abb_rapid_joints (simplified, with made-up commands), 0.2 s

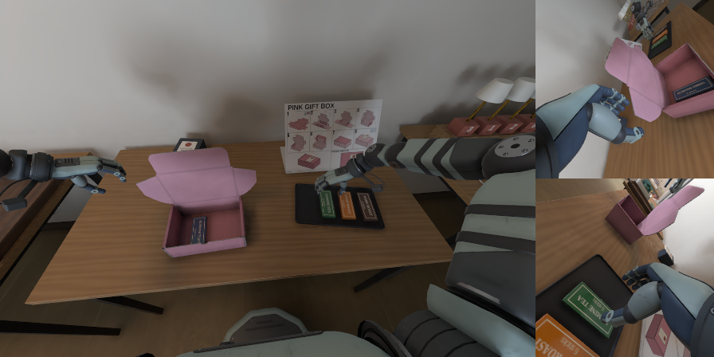R joints 125 41 13 87 -4 -45 -102, 509 -279 902, 0 1 -100, 18 98 1, 65, tips 13 1 104, 18 79 105, 3 79 105, -11 78 102. L joints 156 60 9 86 16 -55 -100, 499 378 1053, 11 -18 -98, -49 85 -21, 44, tips 13 -11 104, 18 -68 105, 3 -68 105, -10 -69 102. Torso joints 725. Base. Camera 132 -9 1455, 64 -7 -76, -11 -99 0
T_ROB_R: MoveAbsJ [125.0,40.9,12.9,86.7,-4.2,-45.0,-102.1], v10, fine, tool0;
T_ROB_R: g_MoveTo 65.5;
T_ROB_R: Set_thumb [12.8,0.6,104.3];
T_ROB_R: Set_index [18.0,78.7,105.4];
T_ROB_R: Set_middle [3.3,78.7,104.9];
T_ROB_R: Set_ring [-10.9,78.5,102.3];
T_ROB_L: MoveAbsJ [155.8,60.4,9.0,86.0,15.8,-55.3,-100.1], v10, fine, tool0;
T_ROB_L: g_MoveTo 44.3;
T_ROB_L: Set_thumb [12.7,-11.1,104.1];
T_ROB_L: Set_index [18.0,-68.0,105.0];
T_ROB_L: Set_middle [3.2,-68.1,105.0];
T_ROB_L: Set_ring [-10.3,-68.6,102.4];
Set_torso [725.4];
Set_base [0.0,0.0,0.0];

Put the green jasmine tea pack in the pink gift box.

T_ROB_R: MoveAbsJ [124.3,41.3,12.5,84.7,-4.7,-46.5,-102.3], v60, fine, tool0;
T_ROB_R: g_MoveTo 65.6;
T_ROB_R: Set_thumb [12.8,0.3,104.2];
T_ROB_R: Set_index [17.9,78.9,105.4];
T_ROB_R: Set_middle [3.3,78.9,104.9];
T_ROB_R: Set_ring [-10.8,78.7,102.3];
T_ROB_L: g_MoveTo 44.6;
T_ROB_L: Set_thumb [12.8,-11.6,104.1];
T_ROB_L: Set_index [18.0,-68.2,105.0];
T_ROB_L: Set_middle [3.3,-68.1,105.0];
T_ROB_L: Set_ring [-10.3,-68.7,102.5];
Set_base [0.0,0.1,0.0];
